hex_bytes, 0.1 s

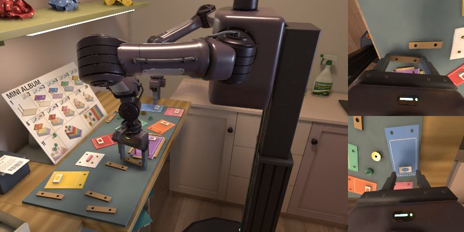R -79 554 1264, 0 100 0, 18 0 98, 54. L -136 582 782, 0 100 0, -89 0 47, 85. Base. Camera 615, 1 46 89, 100 -2 0

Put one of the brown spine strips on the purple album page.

80080080080080080081E7CC80770A7FE8007C7548800800800
